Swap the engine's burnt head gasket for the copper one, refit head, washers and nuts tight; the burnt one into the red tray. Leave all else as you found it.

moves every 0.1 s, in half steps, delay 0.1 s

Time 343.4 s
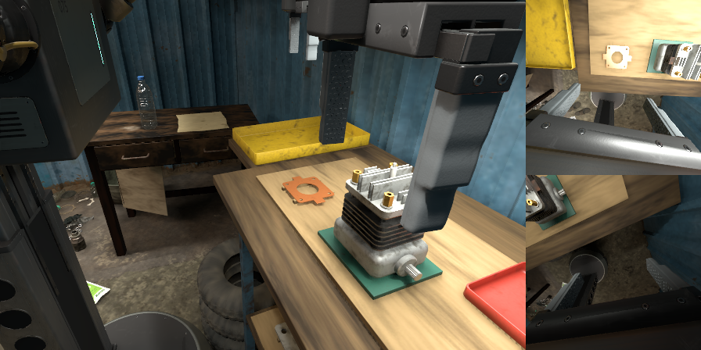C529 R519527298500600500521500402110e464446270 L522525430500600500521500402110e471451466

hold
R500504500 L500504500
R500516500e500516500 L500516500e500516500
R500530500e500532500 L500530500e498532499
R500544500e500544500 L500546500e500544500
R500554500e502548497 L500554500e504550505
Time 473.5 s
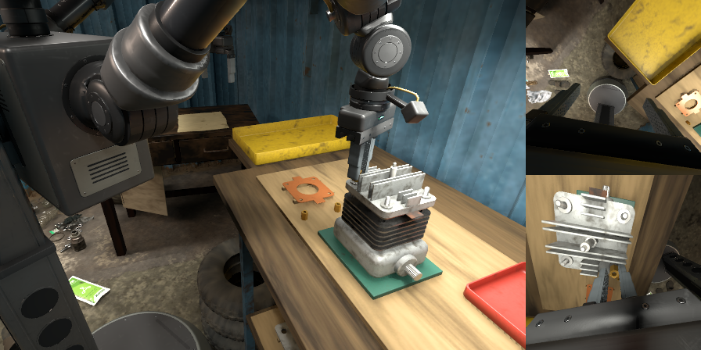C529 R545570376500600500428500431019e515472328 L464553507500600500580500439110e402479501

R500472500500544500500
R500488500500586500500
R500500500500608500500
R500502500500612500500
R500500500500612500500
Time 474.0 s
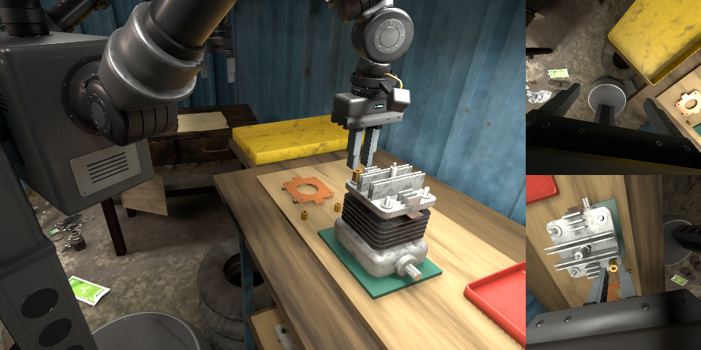C529 R545565376500600500403500474019e513471327 L464553507500600500580500439110e402479501

R500500500500612500500e503504499
R499500502500614500500
R497500501500612500500
R500500500500614500500
R501500498500614500500
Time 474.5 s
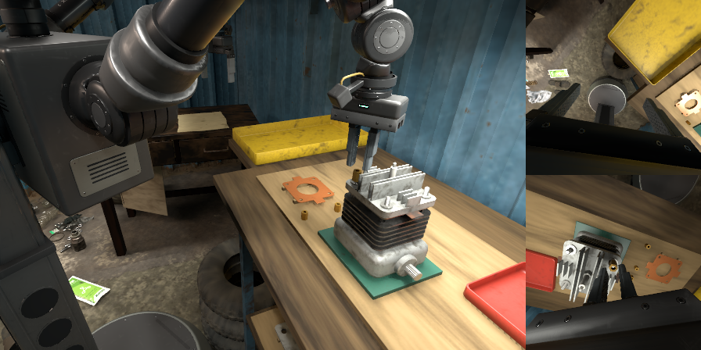C529 R545565376500600500426500567019e514473326 L464553507500600500580500439110e402479501

R500500500500612500500
R497498501500614500500
R497498501500612500500
R500500500500612500500
R500500500500612500500
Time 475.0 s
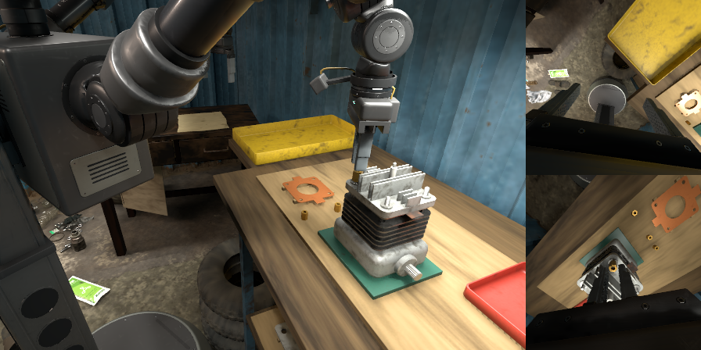C529 R545565376500600500518500598019e516475324 L464553507500600500580500439110e402479501

R500500500500614500500
R500500500500612500500
R500500500499612502500
R500500500500612500500
R500500500500614500500
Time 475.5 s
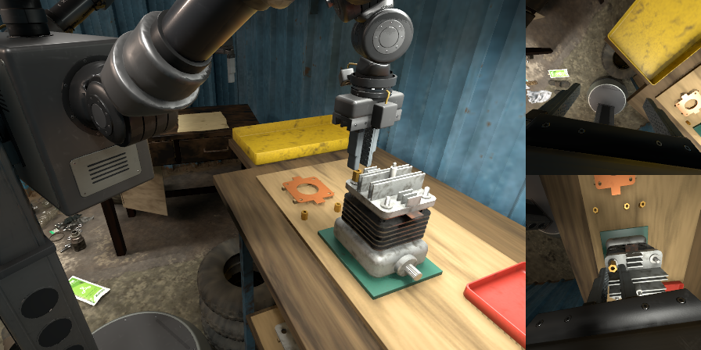C529 R545565376500600500593500538019e517477323 L464553507500600500580500439110e402479501

R498500499500612500500
R497500501500612500500
R500500500500612500500
R500500500500612500500
R500500500500614500500
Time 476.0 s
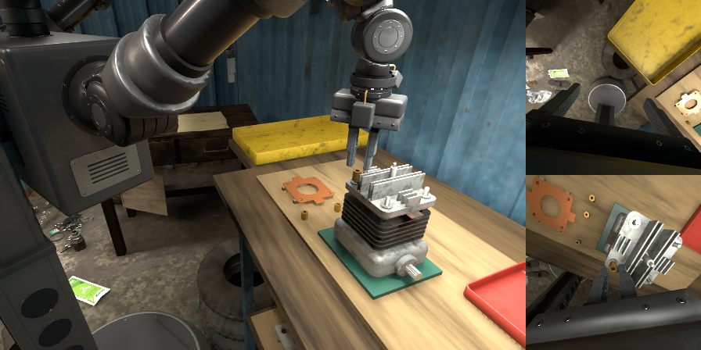C529 R545565376500600500582500442019e519480322 L464553507500600500580500439110e402479501

R500502500500606500500
R500518500502566501500
R497532501502526501500
R498526499
R500510500
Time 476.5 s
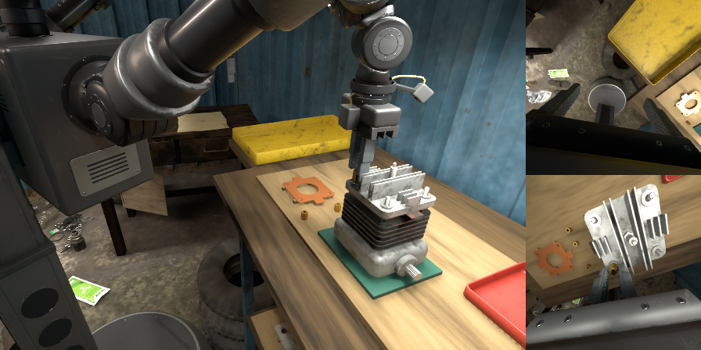C529 R545569376500600500524500403019e521483321 L464553507500600500580500439110e402479501

hold
R499498502498500499481
hold
R500500500
hold
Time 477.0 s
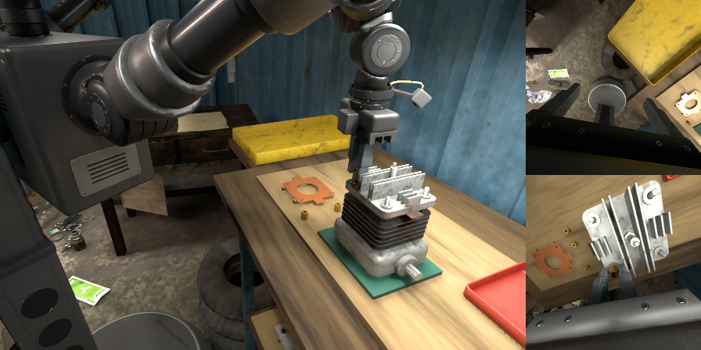C529 R545570376500600499524499403016e521484322 L464553507500600500580500439110e402479501

hold
hold
R500500500500454500500e496494500
R500500500502410501500
R500500500500390500500
R500500500500388500500
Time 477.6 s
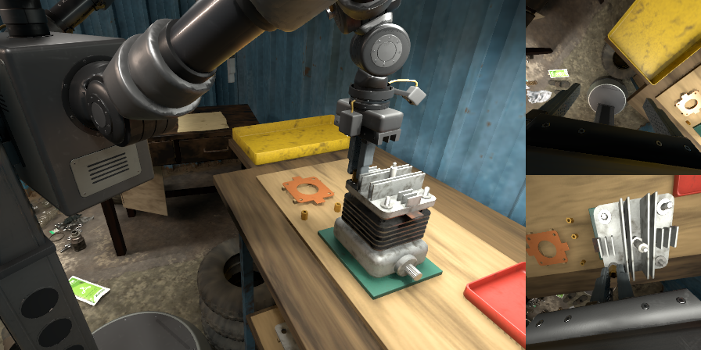C529 R545570376500600500552500415013e521483322 L464553507500600500580500439110e402479501

R500500500500388500500
R500500500500386500500
R500500500500388500500
R500500500500388500500
R500500500500388500500
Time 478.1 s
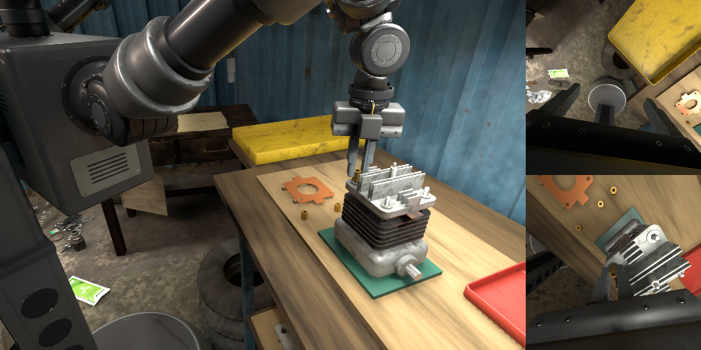C529 R545570376500600500600500498013e520481323 L464553507500600500580500439110e402479501

R501500498500388500500
R503500499500388500500e494488506
R503500499500386500500
R503500499500386500500
R503500499500386500500
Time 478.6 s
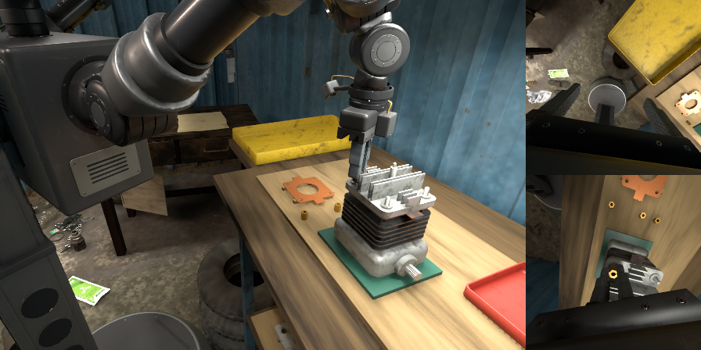C529 R545570376500600500555500583013e519479324 L464553507500600500580500439110e402479501

R502500501500388500500
R502500501500390500500
R502500501500386500500
R502500501500386500500
R502500501500388500500
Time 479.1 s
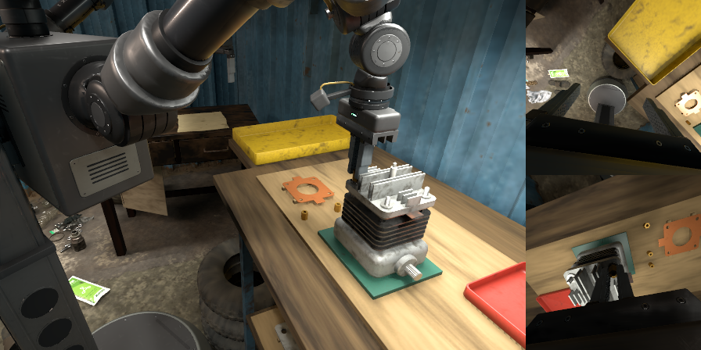C529 R545570376500600500459500591013e518477325 L464553507500600500579500439110e402479501

R502500501500388500500
R502500501500388500500
R502500501500388500500
R502500501500386500500
R502500501500388500500
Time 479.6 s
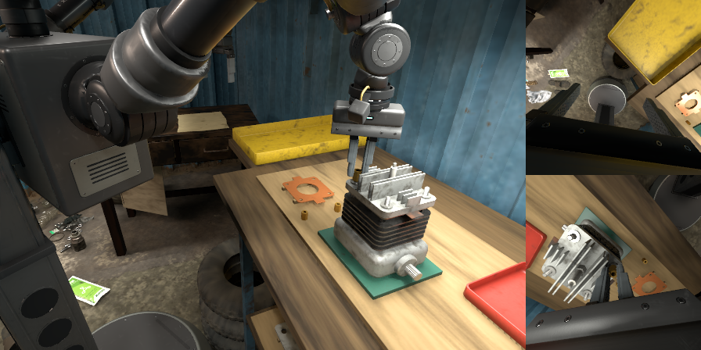C529 R545570376500600500401500514013e517475326 L464553507500600500580500439110e402479501

R502500501500388500500e492486509
R501500503500394500510
R501500503500430500506
hold
R500500500
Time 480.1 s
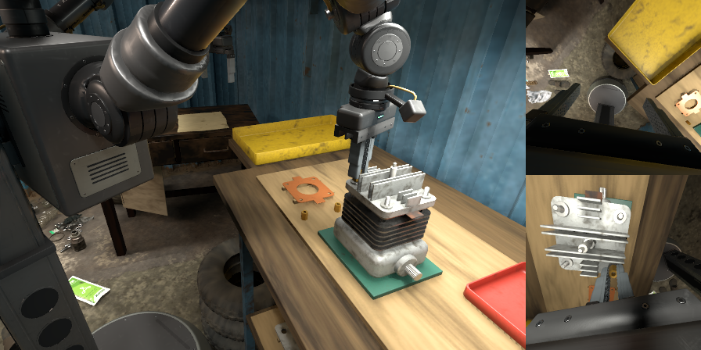C529 R545570376500600500427500432017e515472328 L464553507500600500580500439110e402479500

R500498500
R498482499
R498468499500508500500
R498474499500544500500
R500490500500586500500
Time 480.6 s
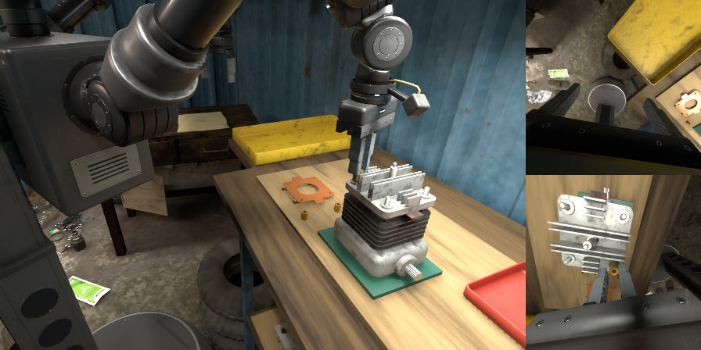C529 R545567376500600500427500432019e514471327 L464553507500600500580500439110e402479500

R500500500500608500500
R502500501500612500500
R500500500500612500500
R497500501500614500500
R497500501500614500500
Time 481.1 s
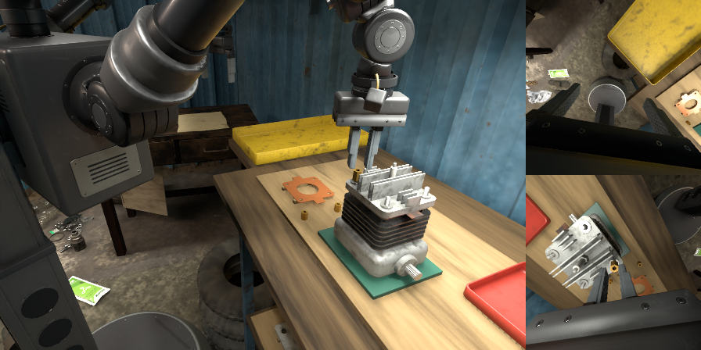C529 R545565376500600500401500513019e514472326 L464553507500600500580500439110e402479500

R500500500500612500500
R500500500500612500500
R500500500500612500500
R500500500500612500500
R500498500500612500500
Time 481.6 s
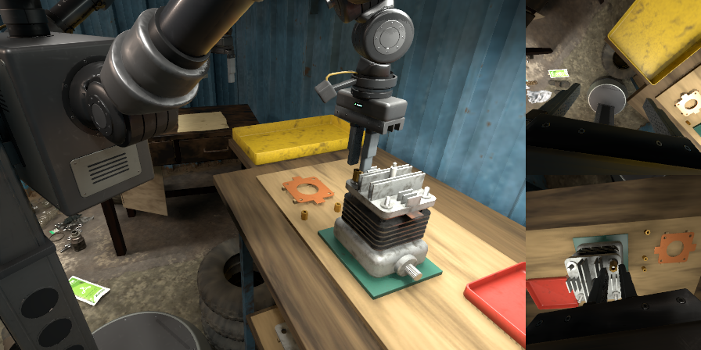C529 R545565376500600500459500591019e516475324 L464553507500600500580500439110e402479500

R500500500500612500500
R500500500500614500500
R498500499500614500500
R500500500500612500500
R499500502500612500500
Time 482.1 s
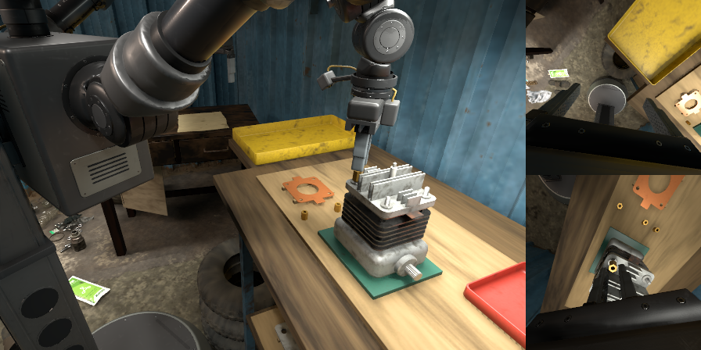C529 R545565376500600500555500583019e517477323 L464553507500600500580500439110e402479501

R498500499499614502500
R498500499499612502500
R500500500500612500500
R500500500500612500500
R499500502500614500500e502500501
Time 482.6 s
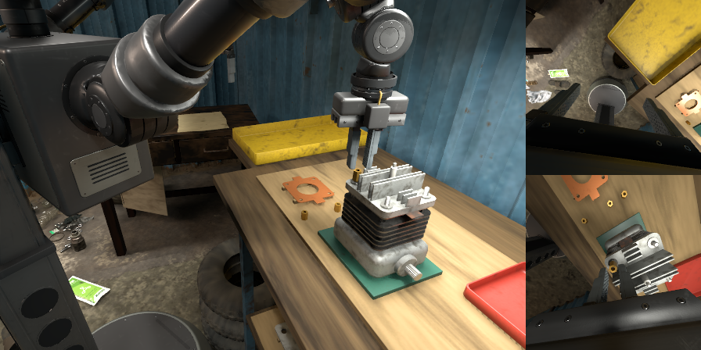C529 R545565376500600500600500499019e518480322 L464553507500600500580500439110e402479501

R499498502500614500500e490482508
R500498500500612500500e490480508
R498498499500612500500
R498502499500606500500
R500518500500570500500
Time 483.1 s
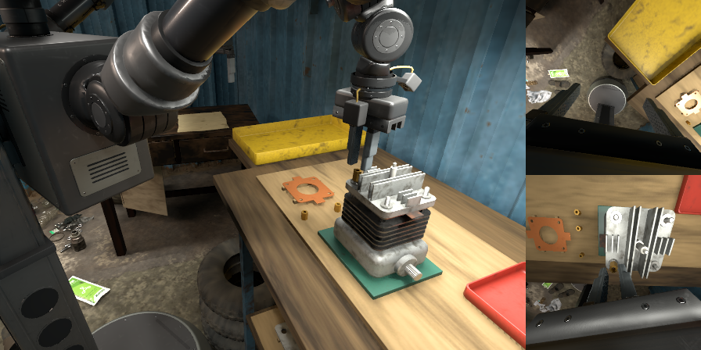C529 R545565376500600500553500415019e517478323 L464553507500600500580500439110e402479501

R500532500
R500526500500504500500
hold
hold
R497498501500500500481
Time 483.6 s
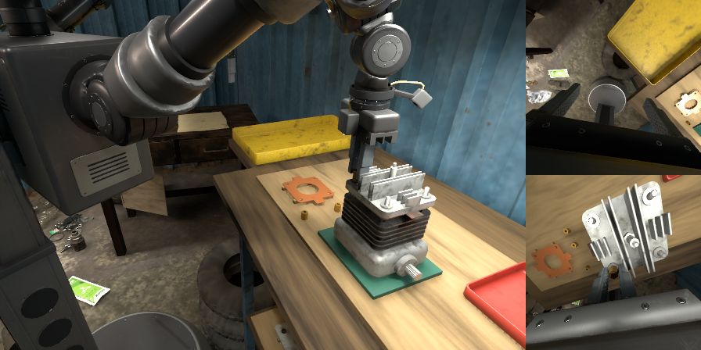C529 R545570376500600500524500403019e520481323 L464553507500600500580500439110e402479501

hold
hold
hold
hold
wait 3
R502500501500454500500
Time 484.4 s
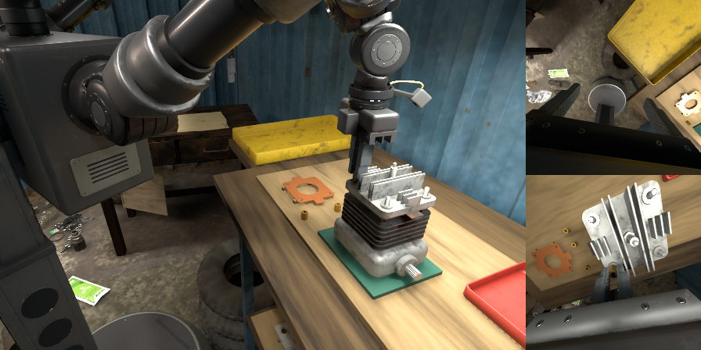C529 R545570376500600499524500403013e520481323 L464553507500600500580500439110e402479501

R502500501500410500500
R502500501500390500500
R502500501500388500500
R502500501500388500500
R502500501500388500500
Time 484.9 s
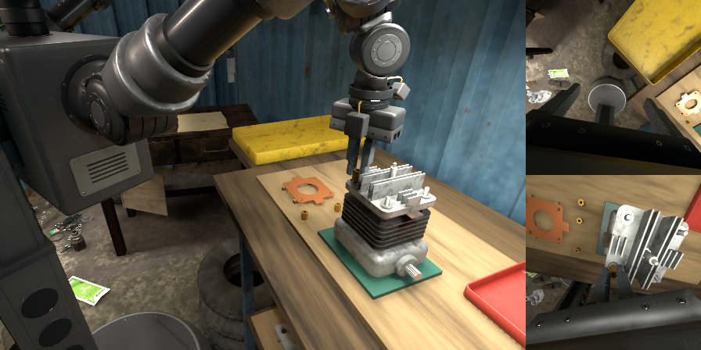C529 R545570376500600500581500442013e519480323 L464553507500600500580500439110e402479501

R502500501500388500500e492488505
R502500501500386500500
R502500501500386500500
R502500501500386500500
R502500501500388500500
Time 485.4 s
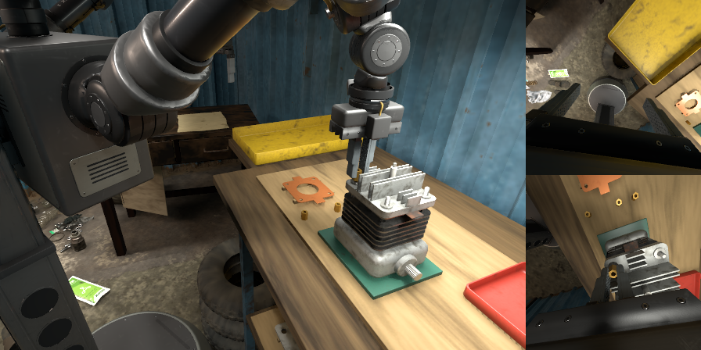C529 R545570376500600500593500537013e518477324 L464553507500600500580500439110e402479501

R502500501500388500500
R502500501500388500500
R502500501500386500500
R502500501500386500500
R502500501500388500500
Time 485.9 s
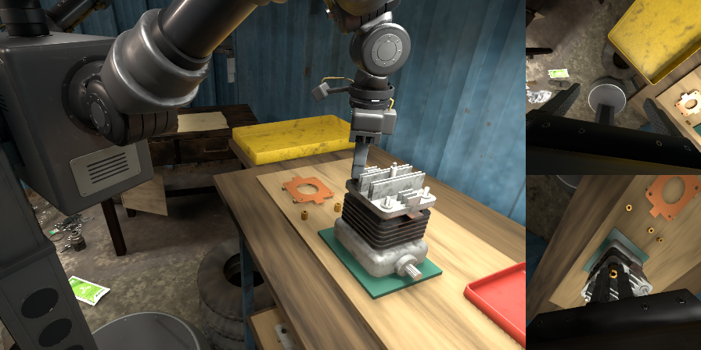C529 R545570376500600500518500598013e517476325 L464553507500600500580500439110e402479501

R502500501500386500500e492486509
R502500501500388500500
R502500501500388500500
R502500501500388500500
R502500501500388500500
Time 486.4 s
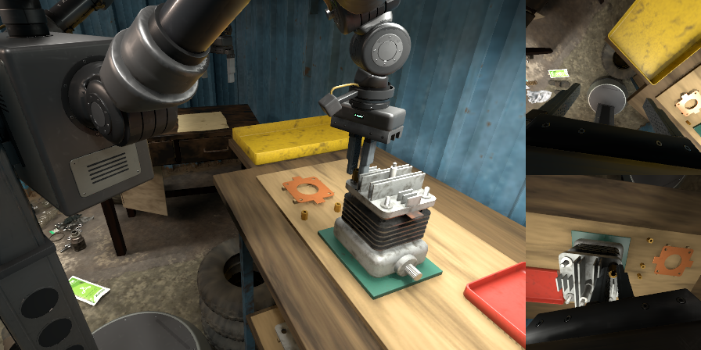C529 R545570376500600500426500568013e516473327 L464553507500600500580500439110e402479501

R502500501500386500500
R502500501500388500500
R502500501500386500500
R502500501500386500500
R502500501500396500510
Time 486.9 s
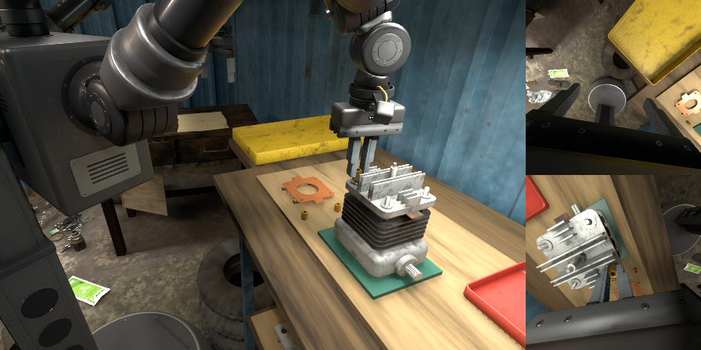C529 R545570376500600500403500474013e515471329 L464553507500600500580500439110e402479500

R502500501500432500506
R500500500500472500500
hold
R498496499
R500482500
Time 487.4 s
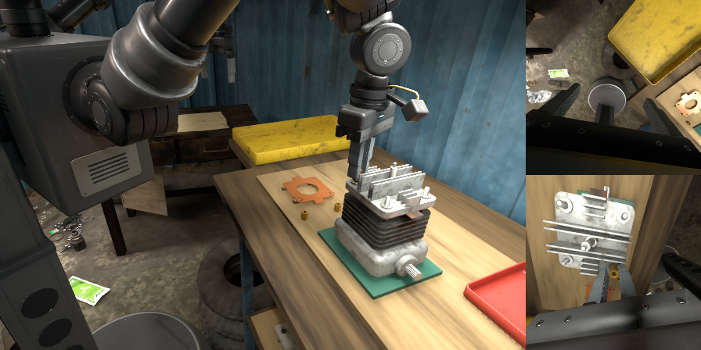C529 R545570376500600500428500430019e514470329 L464553507500600500580500439110e402479501

R500470500500508500500e491496492
R500476500500546500500e501510484
R500490500500586500500
R498500499500606500500
R500502500500612500500
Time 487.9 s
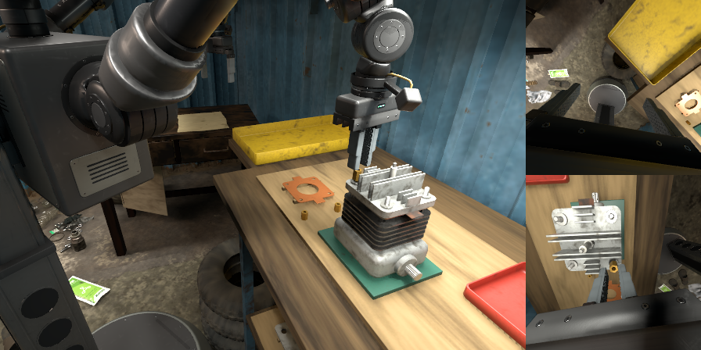C529 R545565376500600500410500455019e513471327 L464553507500600500580500439110e402479501

R499500502500612500500
R499498502500612500500
R498500499500614500500
R500500500500614500500
R500500500500614500500
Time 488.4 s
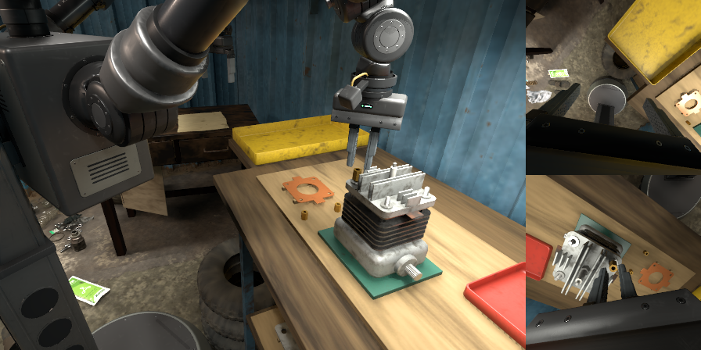C529 R545565376500600500414500551019e515474325 L464553507500600500580500439110e402479501

R500500500500612500500
R500500500500614500500
R498500499500614500500
R498500499500614500500
R500500500500612500500e498494506
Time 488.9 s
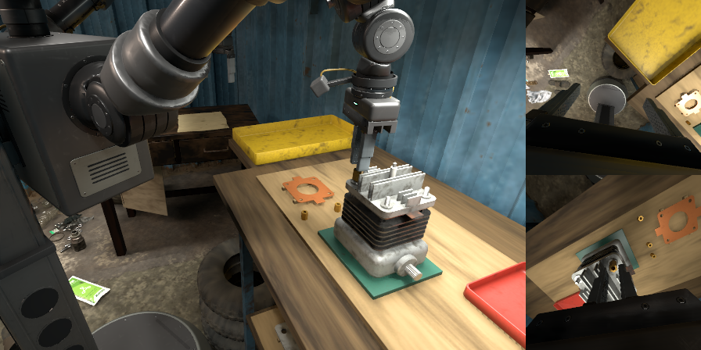C529 R545565376500600500498500600019e516476324 L464553507500600500580500439110e402479501

R500500500500610500500
R499498502500612500500
R499500502500612500500
R500500500499614502500
R500500500499614502500
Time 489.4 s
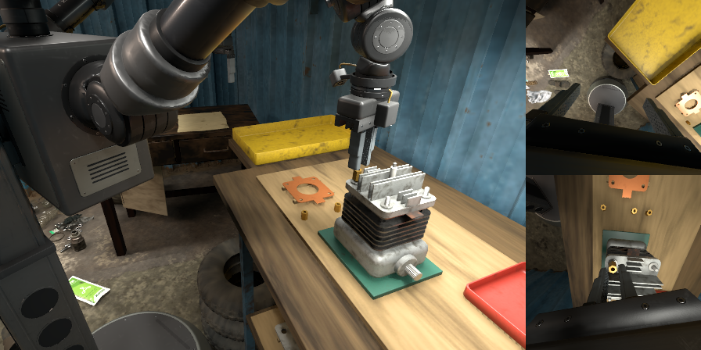C529 R545565376500600500583500556019e517477323 L464553507500600500580500439110e402479501

R500500500500614500500
R498500499500612500500
R498500499500614500500
R500500500500614500500
R500500500500612500500
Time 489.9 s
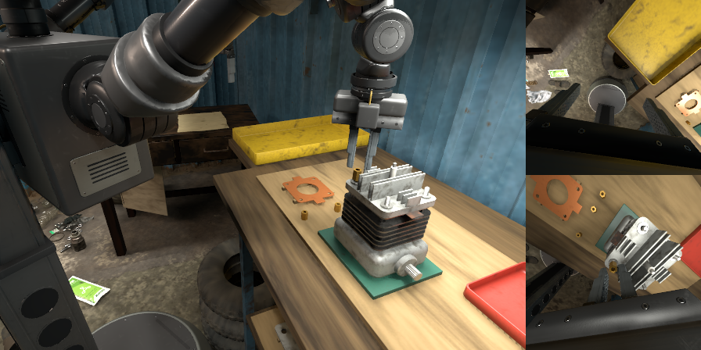C529 R545565376500600500591500459019e518479322 L464553507500600500580500439110e402479501

R500500500500612500500
R499502502500604500500
R497516501500568500500
R498528499
R500522500
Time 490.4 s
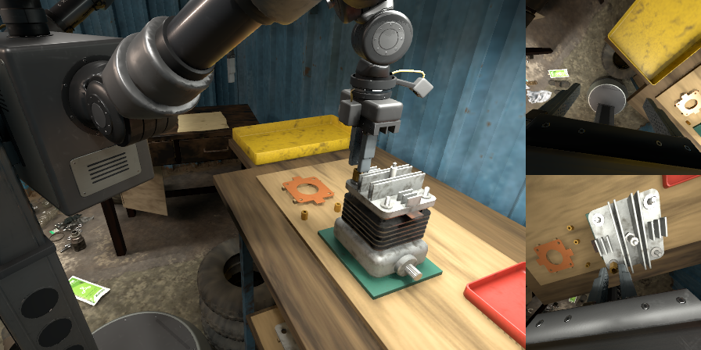C529 R545567376500600500526500403019e520482322 L464553507500600500580500439110e402479501

R500510500
R500500500500500500500
R500498500500500500481
hold
hold
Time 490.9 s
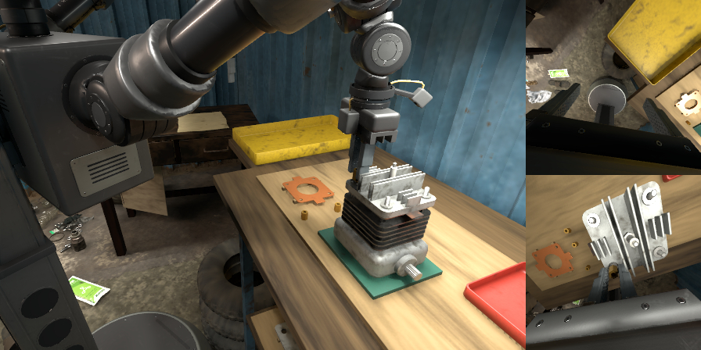C529 R545569376500600500524500403019e521483322 L464553507500600500580500439110e402479501

hold
hold
hold
R500500500500456500500
R500500500500410500500
R500500500500390500500
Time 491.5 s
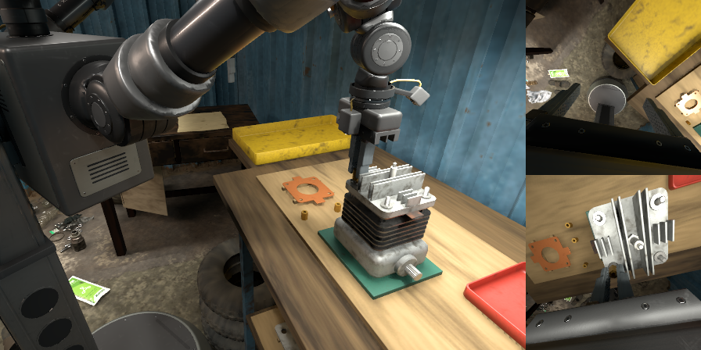C529 R545569376500600500543500410013e521483322 L464553507500600500580500439110e402479501

R500500500500388500500e492486505
R500500500500388500500
R500500500500386500500
R500500500500386500500
R501500498500386500500
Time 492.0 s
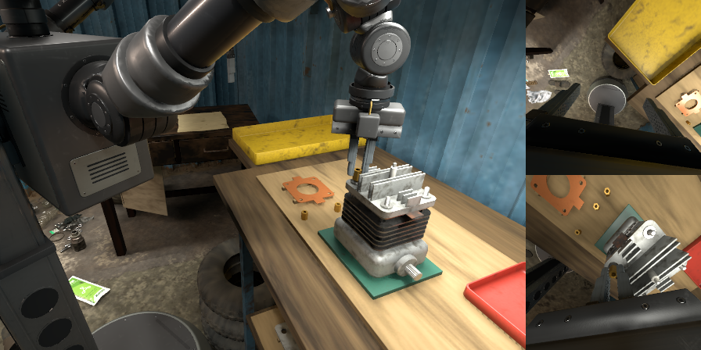C529 R545569376500600500599500488013e520481323 L464553507500600500580500439110e402479501

R501500498500388500500
R501500498500386500500
R501500498500388500500
R503500499500388500500
R503500499500386500500
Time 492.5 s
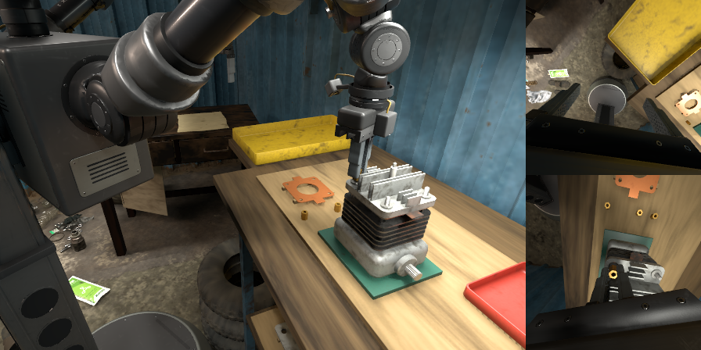C529 R545569376500600500564500577013e519479324 L464553507500600500580500439110e402479501

R503500499500388500500
R503500499500388500500
R503500499500388500500
R502500501500386500500
R502500501500388500500
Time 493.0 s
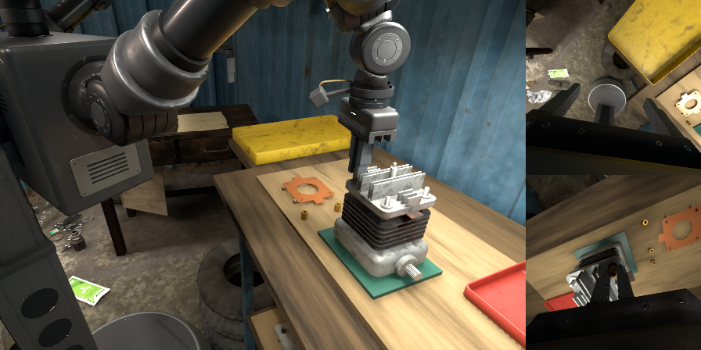C529 R545569376500600500468500595013e518477325 L464553507500600500580500439110e402479501

R502500501500388500500
R502500501500388500500
R502498501500388500500e491486506
R502496501500388500500
R502496501500388500500
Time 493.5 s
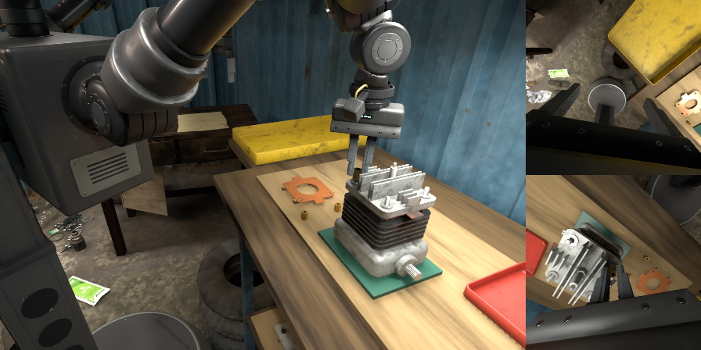C529 R545569376500600500403500524013e516474326 L464553507500600500579500439110e402479501

R501494503500386500500
R499494502500388500500
R499494502500396500500
R500496500502430501500
hold
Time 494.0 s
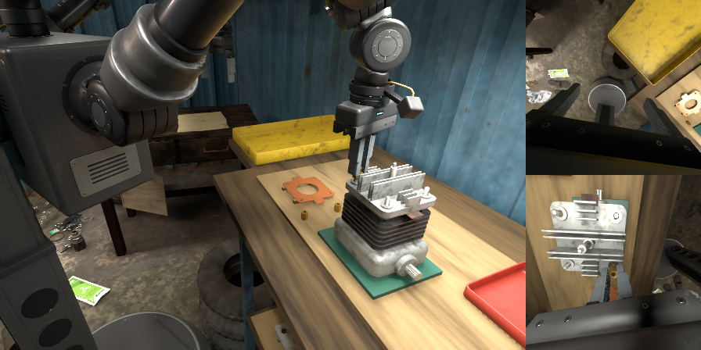C529 R545568376500600500424500435013e515472328 L464553507500600500580500439110e402479501

R500500500500496500500
hold
hold
R499486502
R498474503
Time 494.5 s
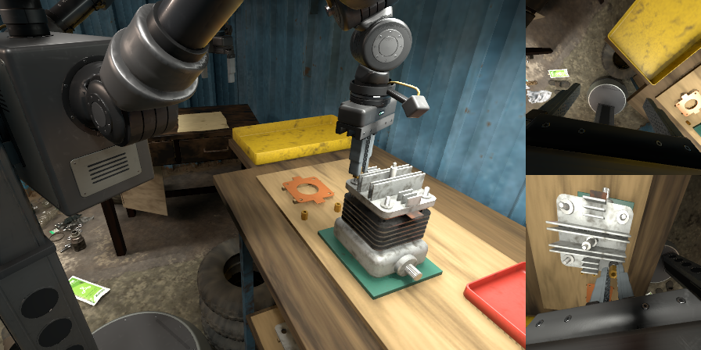C529 R545568376500600500428500431013e514472328 L464553507500600500580500439110e402479501

R493478519
R486490536500502500500
R479500563500506500500
R475506584500508500500e529504554
R470522592502510501500e539512565
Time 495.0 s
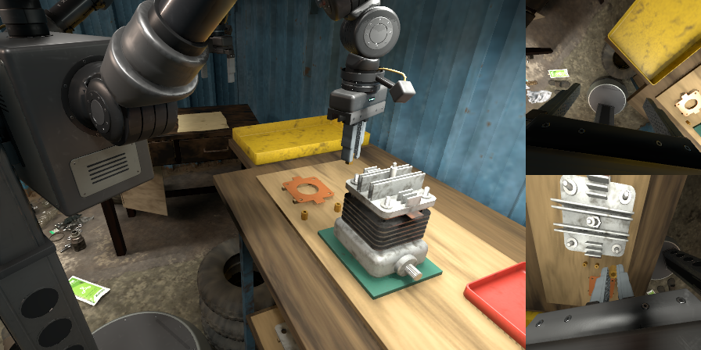C529 R542565386500600499426500433013e514468333 L464553507500600500580500439110e402479501

R472540584502510501500e539514570
R478564564502510501500
R484582544502510501500
R491596525503510499500
R498600511503510499500
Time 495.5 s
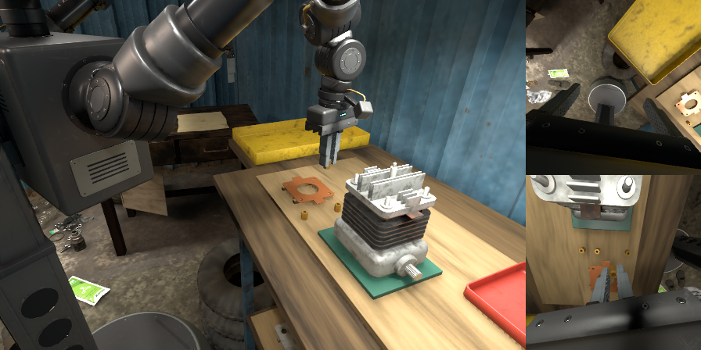C529 R537579403500600499420499440013e525473351 L464553507500600500580500439110e402479501

R500602500501508498500
R499600497500508500500
R498588499500506500500
R500572500501506498500
R500550500
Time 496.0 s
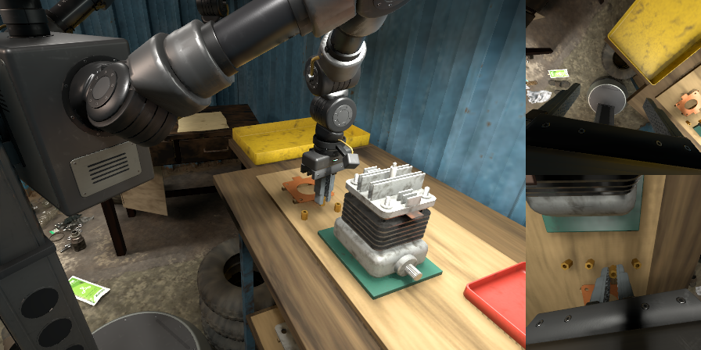C529 R536604404500600499416499445013e536488361 L464553507500600500580500439110e401479501

R498530499502502501510
R499512497
R501504498500500500500
hold
R499500502
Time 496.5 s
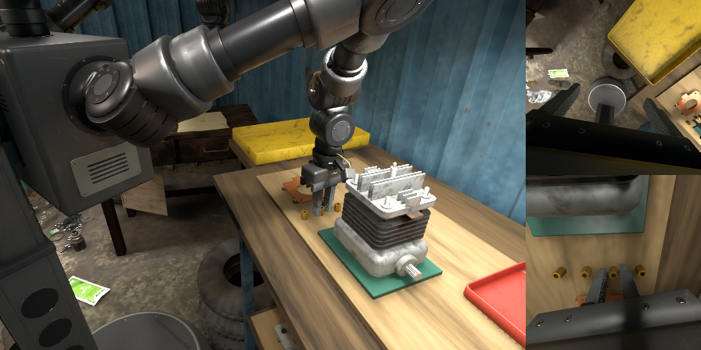C529 R537610403500600500416500446023e539493363 L464553507500600500580500439110e402479501

hold
hold
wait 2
R500480500
R500458500
R498430499500504500500
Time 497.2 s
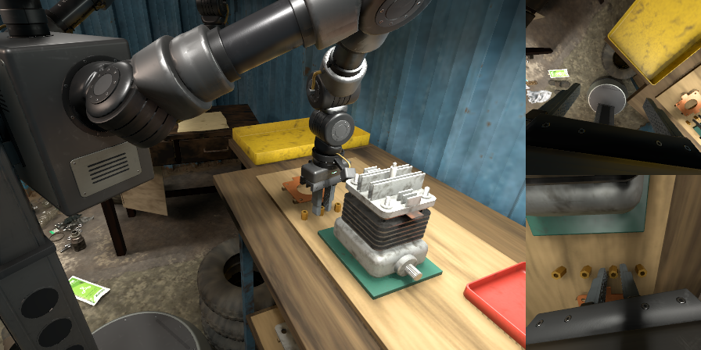C529 R537609404500600500416500446023e538492363 L464553507500600500580500439110e402479501

R498412499500506500500
R500402500500508500500
R500398500500508500500
R505398496498508499500
R513402491498508499503
